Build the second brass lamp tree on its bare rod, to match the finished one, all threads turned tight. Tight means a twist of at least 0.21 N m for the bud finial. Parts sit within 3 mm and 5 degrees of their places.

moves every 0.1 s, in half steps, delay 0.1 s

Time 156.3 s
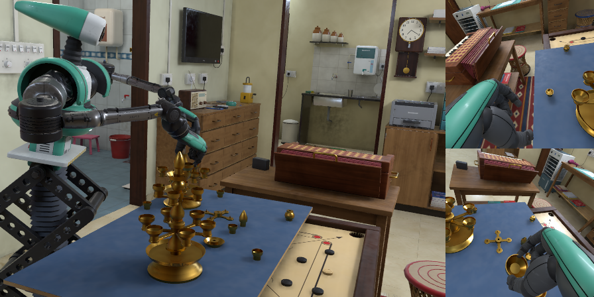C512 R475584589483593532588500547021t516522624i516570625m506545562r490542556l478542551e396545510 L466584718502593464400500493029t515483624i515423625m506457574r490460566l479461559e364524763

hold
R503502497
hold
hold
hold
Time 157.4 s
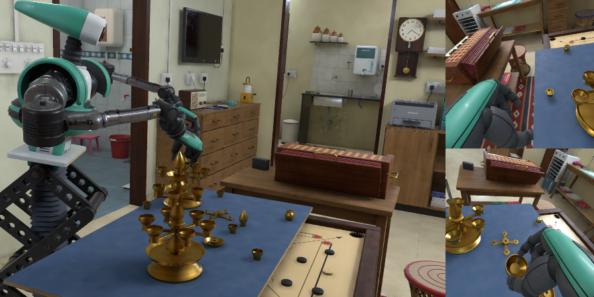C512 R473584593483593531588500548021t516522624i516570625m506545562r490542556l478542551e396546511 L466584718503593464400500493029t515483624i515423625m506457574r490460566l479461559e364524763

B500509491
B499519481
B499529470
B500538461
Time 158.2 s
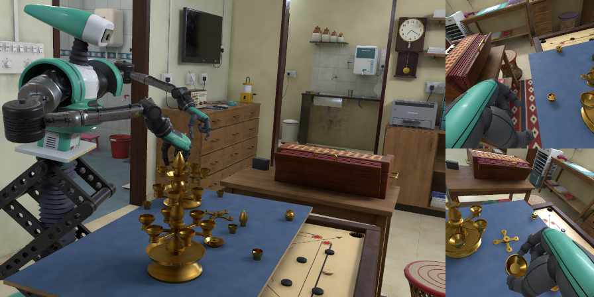C512 R464585597488593534595500533021t516522624i516570625m506545562r490542556l478542551e377546527 L479585721496593465401500510029t515483624i515423625m506457574r490460566l479461559e382523781

B500558441
B500556443
B500551448
B500545454
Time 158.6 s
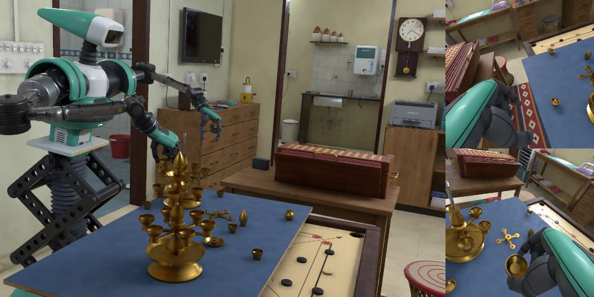C512 R456584604494593535599500517021t516522624i516570625m506545562r490542556l478542551e358546549 L490585724491593465403500526029t515483624i515423625m506457574r490460566l479461559e405523799

B499537462
B499528471
B499518482
hold
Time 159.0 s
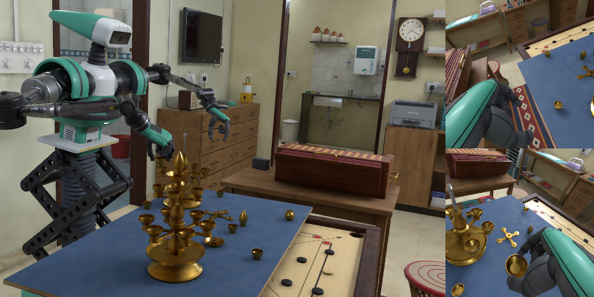C512 R452584609498594535600500507021t516522624i516570625m506545562r490542556l478542551e348546565 L498585724487593466407500536029t515483624i515423625m506457574r490460566l479461559e422523808

hold
hold
hold
hold
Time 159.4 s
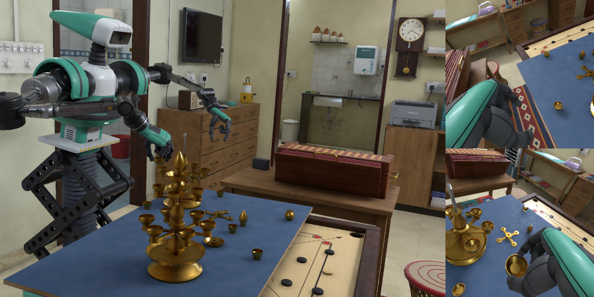C512 R451585608498593536600500506021t516522624i516570625m506545562r490542556l478542551e347546567 L498585724487593467407500536029t515483624i515423625m506457574r490460566l479461559e424523809

R501498506
R505502517
R509506533
R513510554500504500500
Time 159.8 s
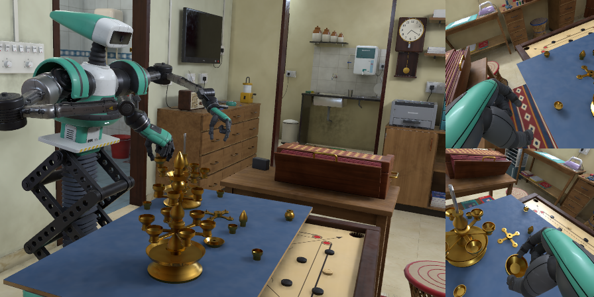C512 R452585611498593536600500506021t516522624i516570625m506545562r490542556l478542551e347547567 L498585724487593467407500536029t515483624i515423625m506457574r490460566l479461559e424523809

R514512570500508500500
R508512586500514500500
R504512597500520500500
R495510603500524500500t502515497i500487498r499501500
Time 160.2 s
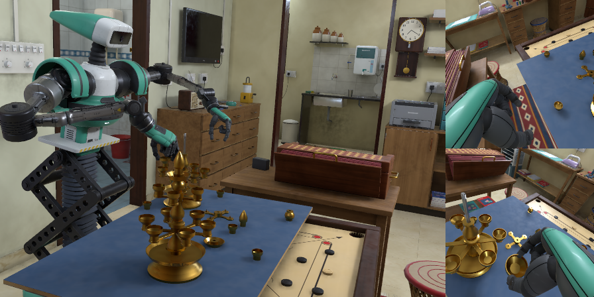C512 R454588625500593536600500499021t516522624i516570625m506545562r490542556l478542551e354554568 L498585724487593467407500536029t515483624i515423625m506457574r490460566l479461559e424523809

R488508604500526500500
R480506602498526500500
R476508603498526500500
R477514601500526500500
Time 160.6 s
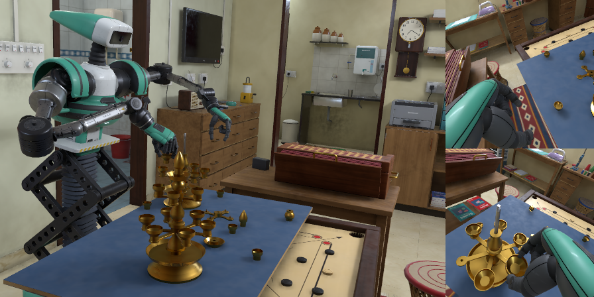C512 R452590646506594535598500482021t517522624i514571626m506545562r490543556l478542551e365565574 L498585724487593467407500536029t515483624i515423625m506457574r490460566l479461559e424523809

R482522596500524500500
R491530582500520500500t500514497i503486497
R501536564500514500500
R507540542500508500500
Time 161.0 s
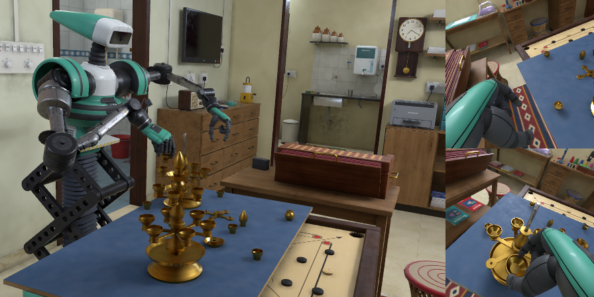C512 R449595665512593534594500466021t517522624i515571626m506545562r490543556l478542551e378579586 L498585724487593467407500536029t515483624i515423625m506457574r490460566l479461559e424523809

R509536524e510514519
R506522511
hold
hold
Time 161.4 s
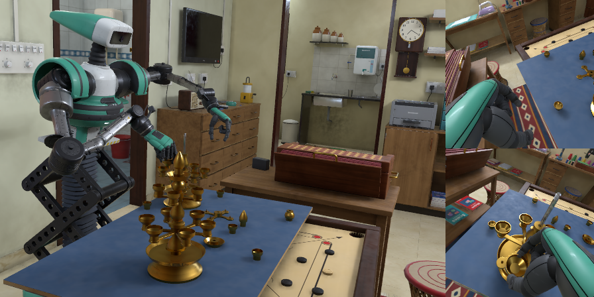C512 R451601669513593533593500464021t516522624i516571626m506545562r490543556l478542551e381583591 L498585724487593467407500536029t515483624i515423625m506457574r490460566l479461559e424523809

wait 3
R498496502
hold
R500496502
hold
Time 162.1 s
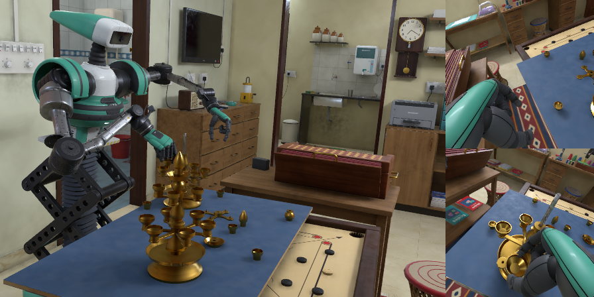C512 R450600670513593533593500464021t516522624i516571626m506545562r490543556l478542551e381583592 L498585724487593467407500536029t515483624i515423625m506457574r490460566l479461559e424523809

hold
hold
R509500508
R517500518
R522502521
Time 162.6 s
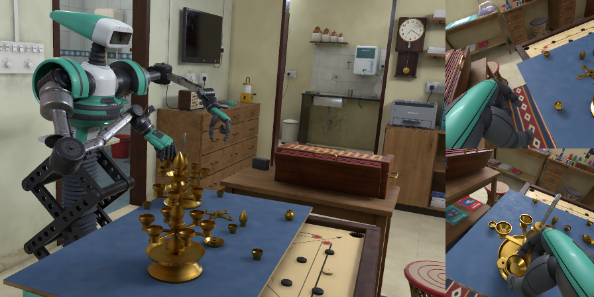C512 R451600670513593533593500464021t516522624i516571626m506545562r490543556l478542551e382583592 L498585724487593467407500536029t515483624i515423625m506457574r490460566l479461559e424523809

R520504521498500498500
R515504517
R510506512t499514497i501485496
R505506505
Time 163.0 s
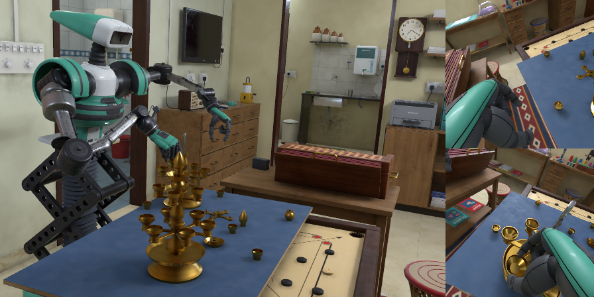C512 R455601674513594533593499464021t516522624i516571626m506545562r490543556l478542551e386584596 L498585724487593467407500536029t515483624i515423625m506457574r490460566l479461559e424523809

R502510500
R500510500
R500510500
R500510500
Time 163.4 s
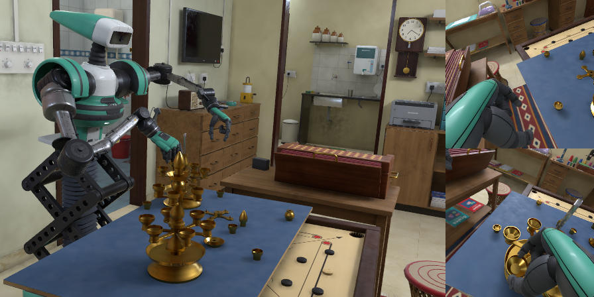C512 R456603675514594533593499464020t515522624i514571625m506545562r490543556l478542551e386585597 L498585724487593467407500536029t515483624i515423625m506457574r490460566l479461559e424523809

R500508500
hold
hold
R498500500
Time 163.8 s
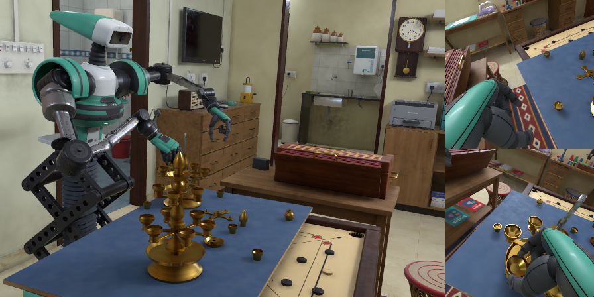C512 R456605675514593533593499464020t515522624i514571625m506545562r490543556l478542551e385585597 L498585724487593467407500536029t515483624i515423625m506457574r490460566l479461559e424523809

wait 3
Rt501511498i502489498
R500498498t500504499i501496499
Rt500499500i500501500
R500492498t500499500
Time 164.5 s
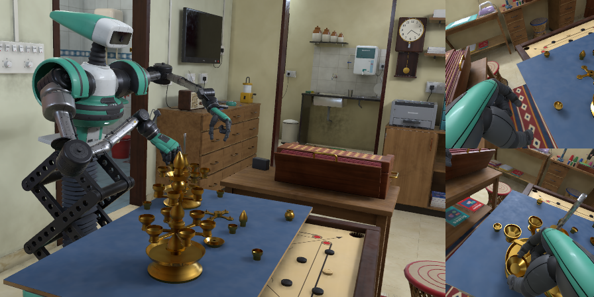C512 R456605675514593533593499464021t515522624i515571626m506545562r490543556l478542551e385585597 L498585724487593467407500536029t515483624i515423625m506457574r490460566l479461559e424523809

R497472497t500498500i500502500
R495446495t499500500i500501500e521484496
R492418498500498500500t500497500i500504500m500500501r500500501l500500501e535478499
R489402506500494500500t500497500i500504500m500499505r500498503l500498504e547474508
